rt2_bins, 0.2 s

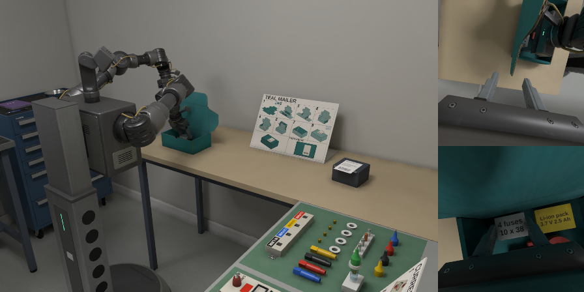R 635 53 894, 45 0 -89, -1 -100 0, 57. L 681 187 1080, -3 -29 -96, -100 1 3, 48. Base. Camera -800 -1356 1607, 72 59 -37, 62 -78 -3

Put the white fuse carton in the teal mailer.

0 128 128 115 128 128 128 146 128 128 128 128 128 128 145 128 128 128
